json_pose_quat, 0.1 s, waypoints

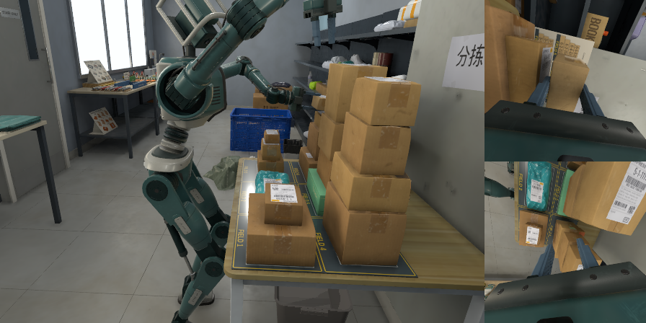R 488 -181 1336, 18 4 -98, 87 46 18, 44. L 569 282 1079, 99 6 -11, 11 0 99, 55. Base. Camera 281 -1242 1307, -4 94 -34, 100 5 3
{"right": {"position": [0.488, -0.181, 1.336], "rotation": [0.066, 0.515, 0.852, 0.064], "gripper": 0.044}, "left": {"position": [0.569, 0.282, 1.079], "rotation": [0.456, 0.511, 0.541, 0.489], "gripper": 0.055}, "base": [0.000, 0.000, 0.000]}

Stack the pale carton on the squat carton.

{"right": {"rotation": [0.063, 0.511, 0.855, 0.064]}, "left": {"position": [0.569, 0.282, 1.074], "rotation": [0.456, 0.510, 0.541, 0.489], "gripper": 0.045}, "base": [0.000, 0.000, 0.001]}
